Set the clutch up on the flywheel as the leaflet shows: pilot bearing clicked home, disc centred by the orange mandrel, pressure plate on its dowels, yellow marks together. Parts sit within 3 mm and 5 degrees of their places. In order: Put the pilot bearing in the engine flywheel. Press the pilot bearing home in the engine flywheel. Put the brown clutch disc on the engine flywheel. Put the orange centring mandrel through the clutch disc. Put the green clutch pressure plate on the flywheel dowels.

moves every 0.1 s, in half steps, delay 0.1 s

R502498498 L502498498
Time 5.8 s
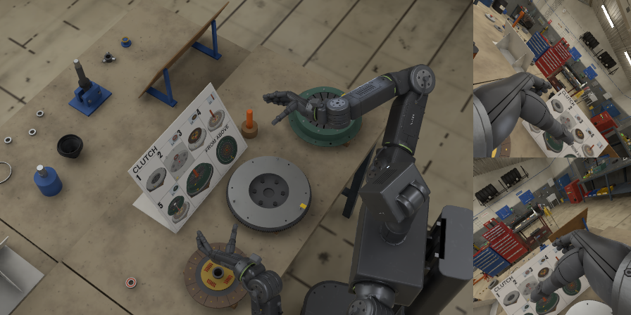C558 R519842508408532477478507597081t513490603i518589604m503590605r489590602l476588586e628841532 L482856417484504599598489517081t513510603i518411604m503411605r489410602l476412586e525906327

B500496495
B500486483
B499472466
B499460451
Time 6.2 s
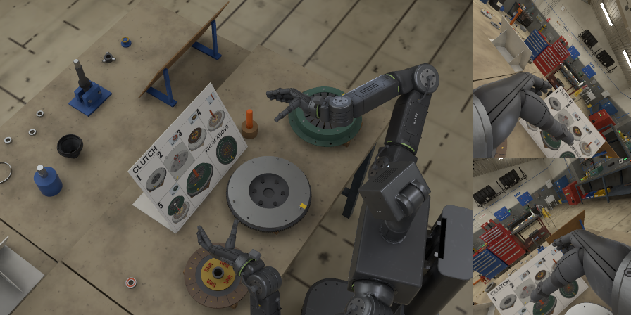C558 R523841513408533480481506598081t513490603i518589604m503590605r489590602l476588586e631840534 L483856423487504599598488513081t513510603i518411604m503411605r489410602l476412586e524906331

B498451440
B497445434
B497444433
B498448436
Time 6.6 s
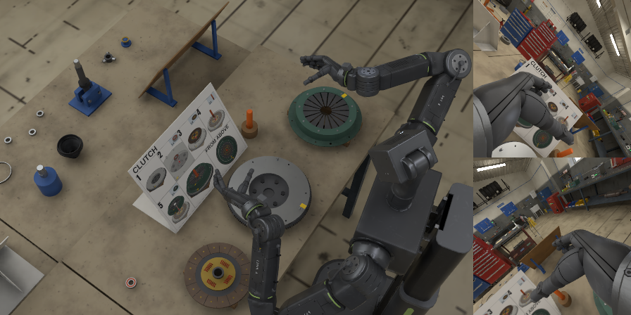C558 R551842550405532497499507600081t513490603i518589604m503590605r489590602l476588586e658841548 L495856469505504600599488495081t513510603i518411604m503411605r489410602l476412586e518906366

B498455444
B498464457
B499477473
hold
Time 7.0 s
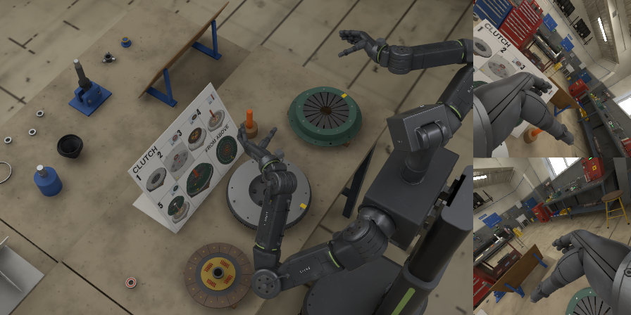C558 R579842574406532511514507599081t513490603i518589604m503590605r489590602l476588586e687840556 L512856503520505598597489480081t513510603i518411604m503411605r489410602l476412586e518906400

hold
hold
L500500498
hold
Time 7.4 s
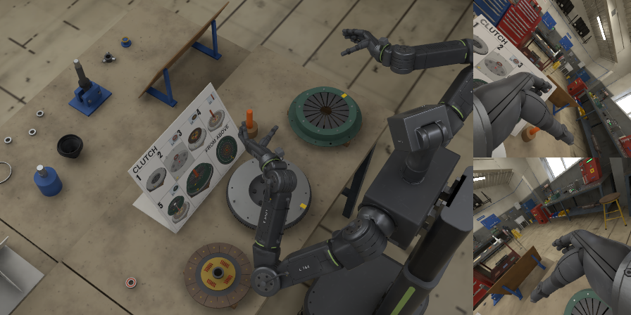C558 R579842574406533512515506599081t513490603i518589604m503590605r489590602l476588586e690840557 L511856503521504598597488480081t513510603i518411604m503411605r489410602l476412586e519906404

hold
hold
hold
hold
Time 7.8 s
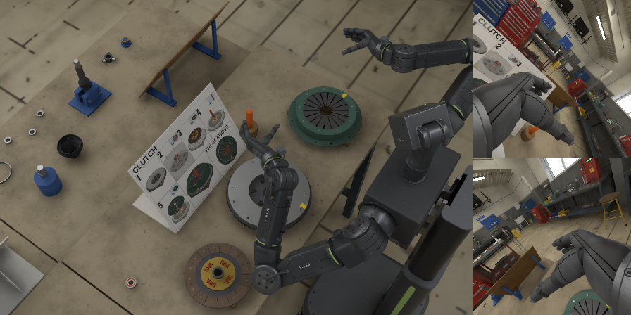C558 R580842575406532512515507599081t513490603i518589604m503590605r489590602l476588586e690841557 L512856504521504598597489480081t513510603i518411604m503411605r489410602l476412586e518906404

hold
hold
hold
Lm500501500
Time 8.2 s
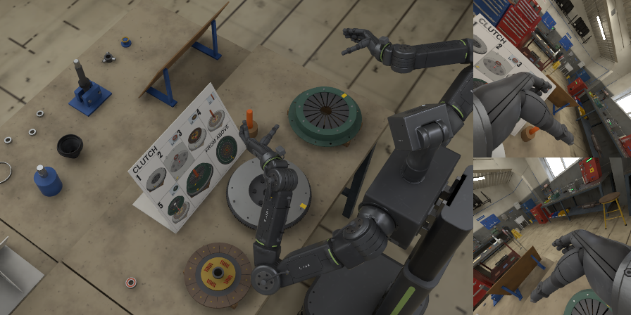C558 R580842575406532512515507599081t513490603i518589604m503590605r489590602l476588586e690840557 L512856504521504598597488480081t513510603i518411604m503411605r489410602l476412586e518906404

Li498500500m500516499r500509501l500502501
Li496500500m500537488r500536496l502520506
Li496500500m501547468r502554473l505545497
Li497500500m502536463r502545457l506552473
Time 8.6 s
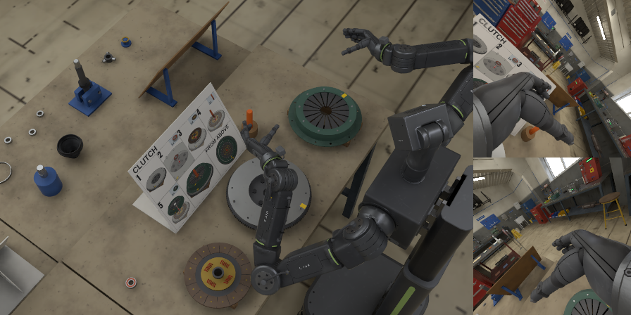C558 R580842575406532512515507599081t513490603i518589604m503590605r489590602l476588586e690840557 L512856504521504598597488480073t513510603i515411604m503438599r489433602l477424590e518906404

Lm501516473r502521461l504534460
Lm501504488
Lm500501494l500500488
Lm500500496r500499496l500499496
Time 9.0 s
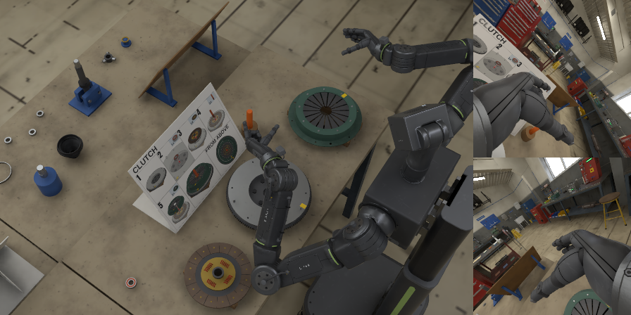C558 R580842575406532512515507599081t513490603i518589604m503590605r489590602l476588586e690840557 L512856504521504598597488480061t513511603i513411604m505463566r491467559l482468553e518906404

R500500498498498500500t500506501i500494501m500494500r500494500l500496502 L498500498500500502500t500494501i500505501m500500497
R500502500492494497500t500511501i500489501m500488500r500488500l500491504 L493502495497500504500t500489501i500511501
R498506502482486495500t500511501i500487501m500488500r500488500 L483508491491498507500t500488501i500512501
R495512503473476494500t500512500i500489500m500488500r500488500 L472514488486498512500t500487500i500513500
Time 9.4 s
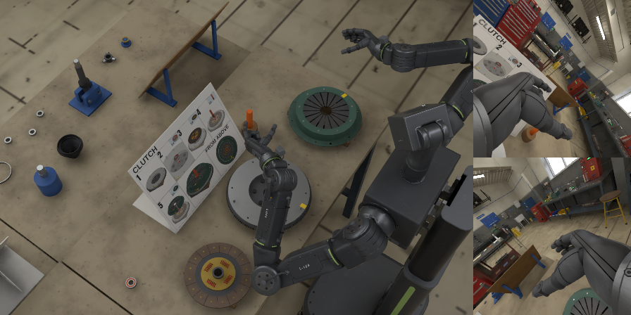C558 R580842575406533510513509599071t513497605i518580606m503581605r490581602l476582589e690841557 L511857504521505598597489480049t513503604i513419605m505463563r491466556l482467551e518906404

R494520501458466498500t500511500i500489500m500488500r500488500l501493502 L458520482477496519500t500498500i500503500
R492526497445456504500t500511500i500490500m500489500r500489500l501489502 L445528476470496524500t500491500i500509500m500500499r500500499l501500499
R489532492431454512500t500507500i500497500m500498500r500494500 L432534468463494529500t500496500i500503500m500501500r500501500
R488536488424456521500t500501500i500499500m500498500r500499500l500495501 L421542458458494534500t500493500i500507500r500500499l500500499
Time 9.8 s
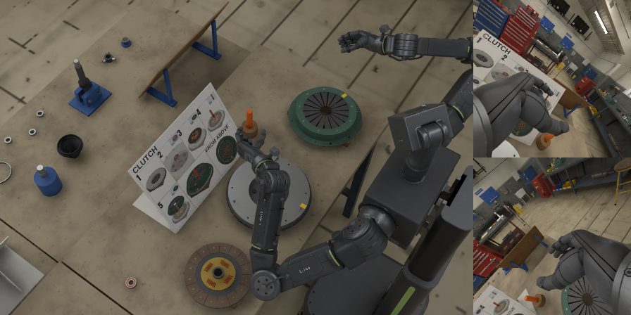C558 R578846574407533483494533594045t513510605i518567606m503568605r490567602l477571591e692844557 L504861501518520596598497482035t513494605i513429605m505463562r491466555l482467550e517902398

R483542489419464528500t500501500i500498500m500499500r500499500l500498500 L412546450452492535500t501485498i501514498m500500498r500500498l500500498
R477546489414472534500t500509499i500493499m500495499 L409550446450494537500t500499500i500502500m500499500r500499500l500500501
R471552490410482533500t500502500i500498500m500498500 L410552442448494535500t499503500i499495500r500500501l500500501
R463558490408492531500t500506500i500497500m500497500 L412554438449496533500t499508501i499491501m500500501
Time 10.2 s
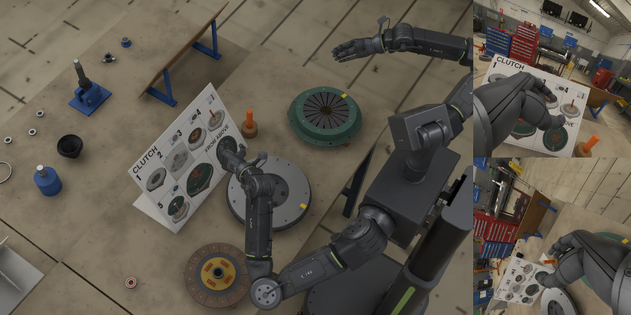C558 R575852571411504454469568566037t513515604i518563605m503565605r490566602l477568592e693850557 L490870493508547588598513484022t513485604i513438605m505463561r492466554l482467550e516894389

R457562490407502527500t500497500i500503500m500501500 L412554436449496531500t500504500
R451566489405510524500i500502500 L415554435449496531500
R447568486406516520500m500501500 L417554431449498527500
R444568485405520514500 L418554429448500525500e504470472
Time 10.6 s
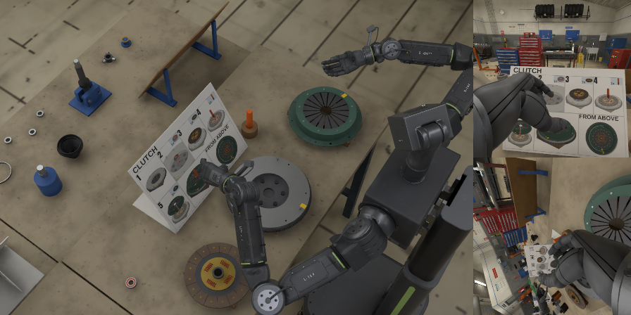C558 R568861570413467463456587524039t513514604i518565605m503566605r490566602l477568591e690856562 L475879483496571571595525481031t513491604i513431605m505463562r492466555l482467550e517888381

R442564483405522510500 L420554427450502523500e503470478
R438560479406524508500 L420554427450502521500
R437554474406528506500 L422556426451502519500
R437550474407528502500 L422556426451504517500
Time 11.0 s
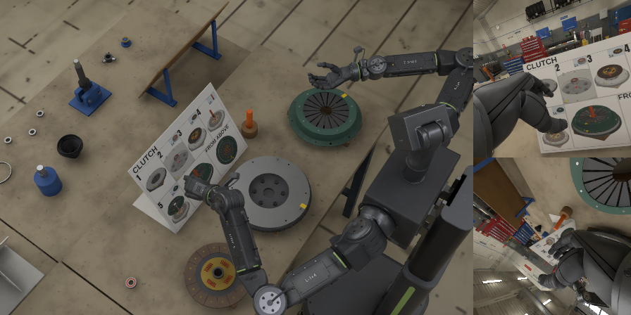C558 R557871569414450497451585483040t513513604i518566605m503565605r490566602l477568591e682863567 L461889471487587548591530472031t513491604i513431605m505463562r492466555l482467550e518883377

R437544472407528500500 L422554424453506515500
R438540470408528496500 L425554422454506513500
R434536468406528490500 L427554420454506513500
R430536465407526484500 L427554420454508511500
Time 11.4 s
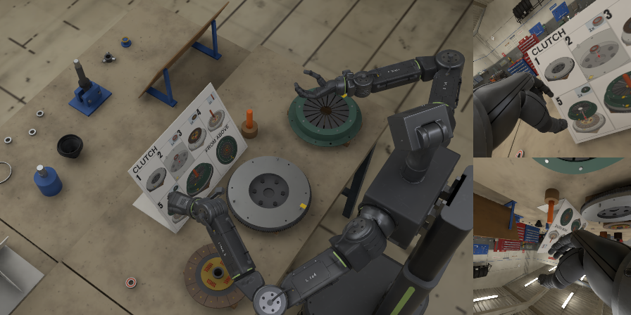C558 R546878566417459537445567450040t513513604i518566605m503565605r490566602l477568591e670872573 L448899458480595524588528461031t513491604i513431605m505463562r492466555l482467550e518882376

R424538464409524474500 L429554419456508512500
R421540462412522467500e376528516 L429556419456510510500
R419542462416518455500 L430556417456510510500
R419544462421514444500 L432556417456510508500
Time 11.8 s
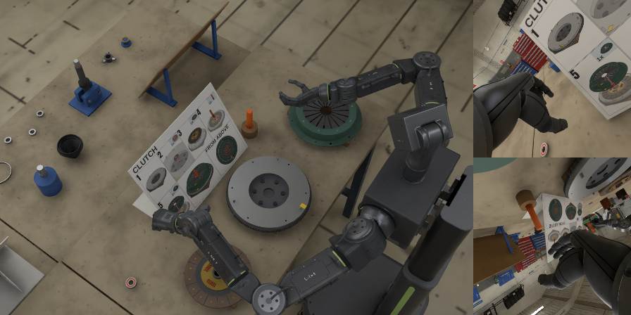C558 R534886561421496561444543429040t513513604i518566605m503565605r490566602l477568591e653878577 L436908444475597501584522450031t513491604i513431605m505463562r492466555l482467550e518882377

R422540468427508436500 L434554415458510508500
R425536475429506433500 L436554416459510506500
R432528484431500433500 L441550420461508506500
R437520489429496437500 L448544426463506505500
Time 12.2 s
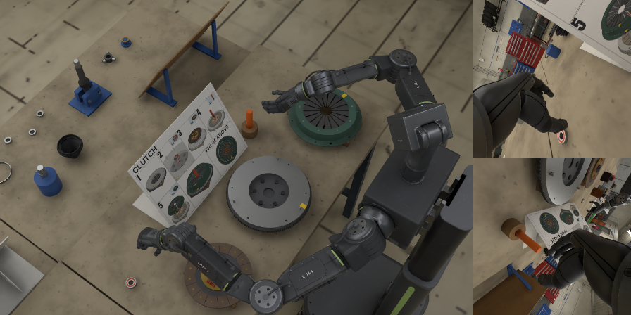C558 R521895557432548556452530417040t513513604i518566605m503565605r490566602l477568591e632875577 L424918429472594480580512441032t513491604i513431605m505463562r492466555l482467550e516882380

R449512488431490447500 L457536437469506503500
R461508488437488458500 L467528449473504502500
R475506490450488472500 L477522462479504503500
R485506494464490484500 L486512474
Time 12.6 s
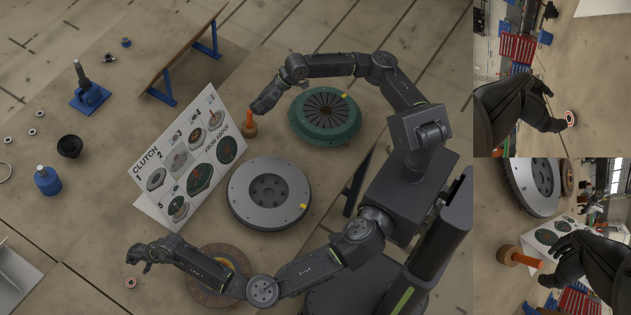C558 R512899554450582529463510408040t513513604i518566605m503565605r490566602l477568591e615872573 L416924418469589466578502437032t513491604i513431605m505463562r492466555l482467550e514884384

R493504495477494492500 L492506485491502503500
R498502498 L499502492496500501500
hold
hold
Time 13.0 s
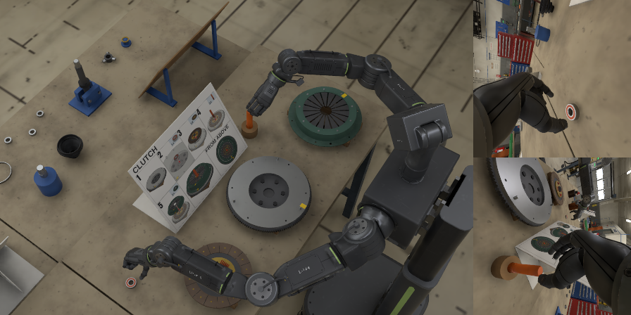C558 R511900553454587516467500406040t513513604i518566605m503565605r490566602l477568591e609874571 L415925415468587462577500436032t513491604i513431605m505463562r492466555l482467550e514884386

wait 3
R506498501 L504496503
L506494503
hold
hold
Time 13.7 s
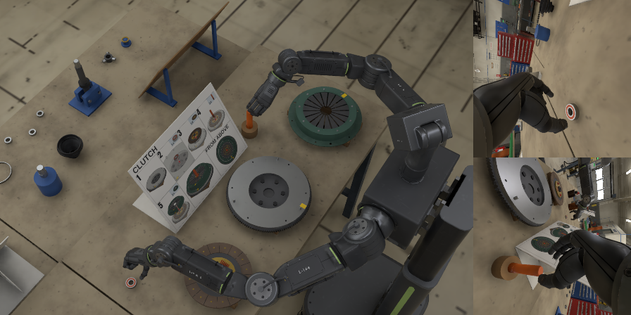C558 R511900553454587516466500406040t513513604i518566605m503565605r490566602l477568591e609874571 L415925416468587461577500436032t513491604i513431605m505463562r492466555l482467550e514884386

hold
L502500498
L495516493
L488536486
L483550479
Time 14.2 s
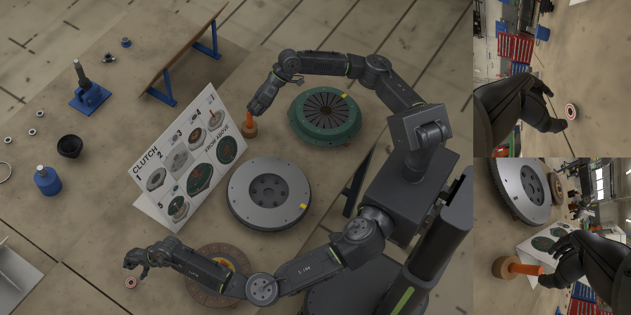C558 R511900553454587516466500406040t513513604i518566605m503565605r490566602l477568591e610874571 L415926415468587461577500436032t513491604i513431605m505463562r492466555l482467550e514884386

L481554477
L485546480
L490534484
L498518490
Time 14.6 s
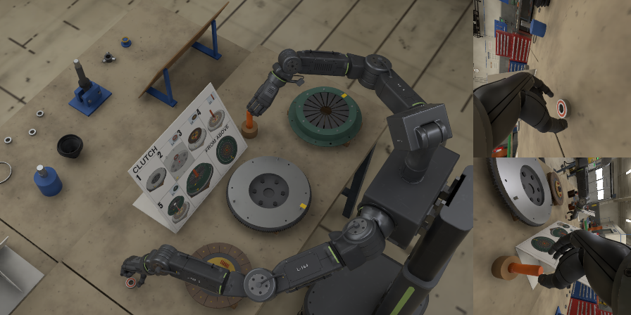C558 R511900553454587516466500406040t513513604i518566605m503565605r490566602l477568591e610874571 L411934412469587462577500436032t513491604i513431605m505463562r492466555l482467550e513887390

L501508496
hold
hold
hold
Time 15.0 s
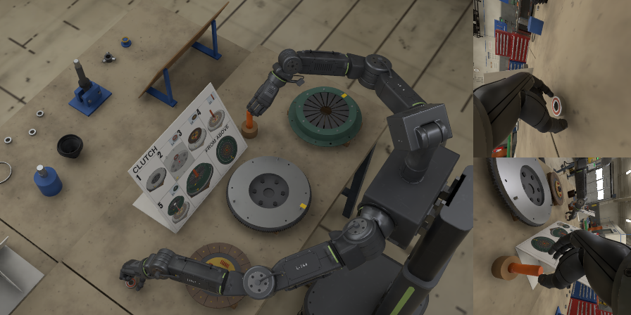C558 R511900553454587516466500406040t513513604i518566605m503565605r490566602l477568591e610874571 L410937411468587461577500436032t513491604i513431605m505463562r492466555l482467550e512888392

R504500501 Lt500496500i500502500
L504498501t500494500i500505500
Lt500494500
Lt500495500i500505500
Lt500496500i500505500
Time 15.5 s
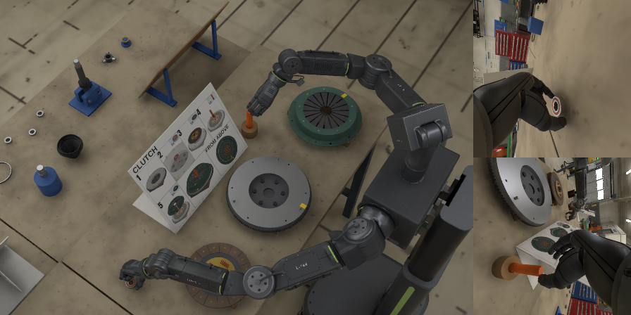C558 R511900553454587516466500406040t513513604i518566605m503565605r490566602l477568591e610874571 L410937411468587461577500436025t513486604i513434605m505463562r492466555l482467550e512888392

Lt500496500i500505500
L504498501t500496500i500506500
Lt499500500i500502500
Lt500492498i501510498m500500499r500500499l501500499
Lt501483496i502518495m500500497r500500497l501500498
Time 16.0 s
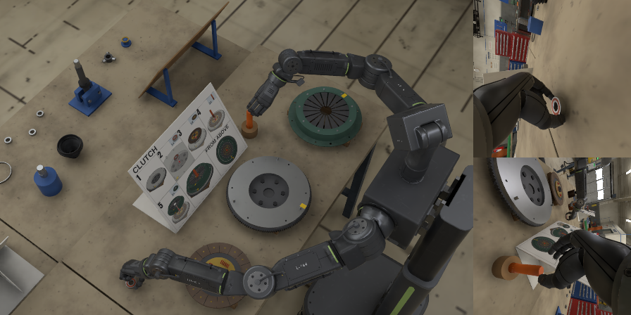C558 R511900553454587516466500406040t513513604i518566605m503565605r490566602l477568591e610874571 L410938411468587461577500436020t513483605i512438606m505463562r492466555l482467550e512888392

Lt502477494i503522493
Lm500500497l501500498
Lt502477493i503522493m500500497r500500498l501500498
Lr500500498
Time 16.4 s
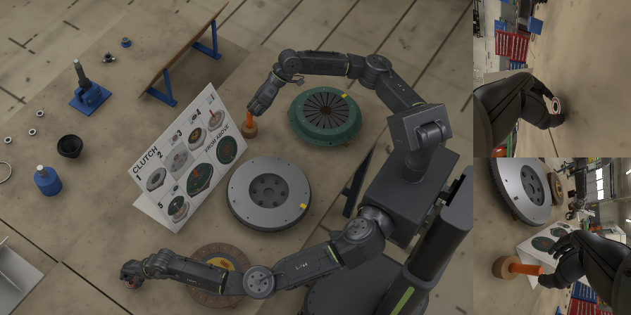C558 R511900553454587516466500406040t513513604i518566605m503565605r490566602l477568591e610874571 L410938411468587461577500436017t513481604i513440605m505463559r492466553l483467548e512888392

Lm500500497r500500498l500500498
L504494501
L506490503m500500498r500500498l500500498
L510482503
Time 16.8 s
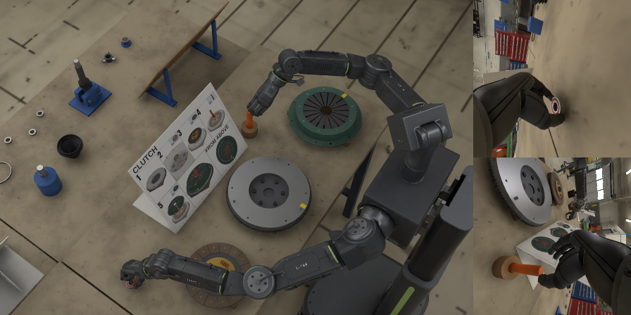C558 R511900553454587516466500406040t513513604i518566605m503565605r490566602l477568591e610874571 L410938411468587461577500436017t513481604i512440605m505463555r492467551l482467546e512888392

L526472514500502500500m500499498r500499498l500499498e507488469
L548462529500506500500
L572458543500514500500
L593458554500526500500
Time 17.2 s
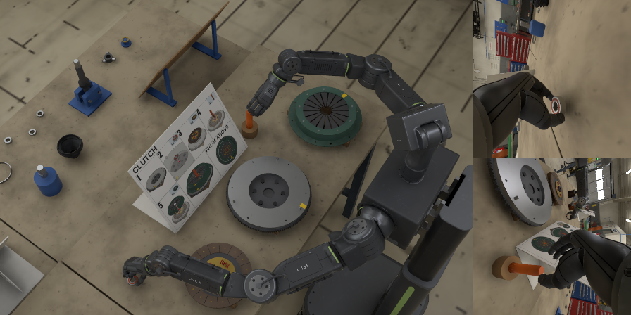C558 R511900553454587516466500406040t513513604i518566605m503565605r490566602l477568591e610874571 L413934413468586462576500436017t513481604i512440605m505463553r492466549l482466544e514886387

L604460562500538500500i504523493r500499499l500499499
L610462565500544498500
L611466567500546498500
L613468567501548496500
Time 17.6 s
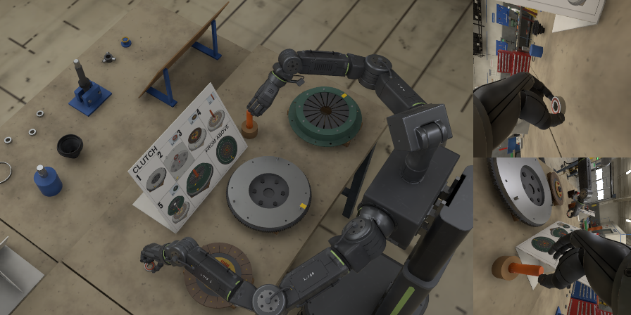C558 R511900553454587516466500406040t513513604i518566605m503565605r490566602l477568591e610874571 L428927422461586467564500423017t513481604i513440605m505462553r492465548l482465543e519882374

L617470570500548498500r499499499
L619470572500548498500
L620472575500548498500
L620472575500546498500
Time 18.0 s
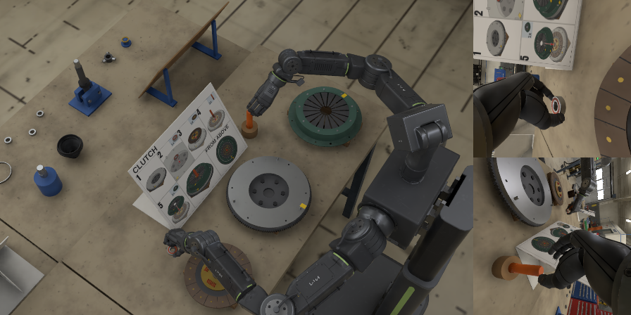C558 R511900553454587516466500406040t513513604i518566605m503565605r490566602l477568591e610874571 L443923432454586477545500411017t513481604i513440605m505462553r492464547l482465543e524877366

L620474575501546496500
L620476575501546496500
L620478575500548498500
L618480576502548498500
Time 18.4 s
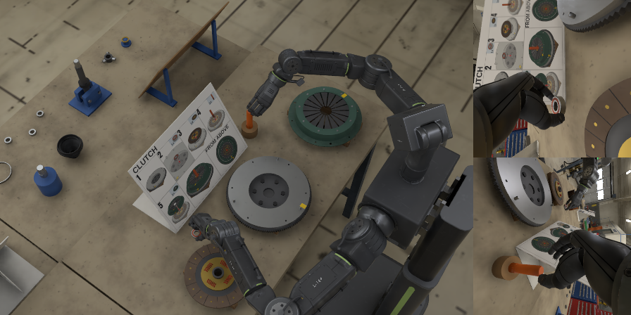C558 R511900553454587516466500406040t513513604i518566605m503565605r490566602l477568591e610874571 L464918446450586490518499402017t513481604i513440605m505462553r491464547l482465543e526874363

L618482576502548498500
L616484576500548498500
R502498500 L614490574500548498500e482518524
L610494573500548500500e477520533
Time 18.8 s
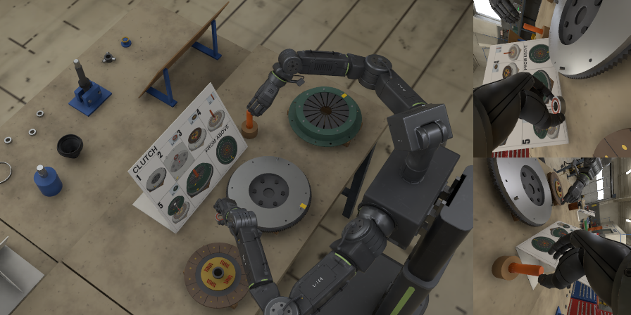C558 R511900553454587516466500406040t513513604i518566605m503565605r490566602l477568591e610874571 L483916459450586504491500400017t513481604i513440605m505462553r491464547l482465543e525875364

L608498573502548500500
L606504573500548498500
L604510572500548498500
L601516570500546498500
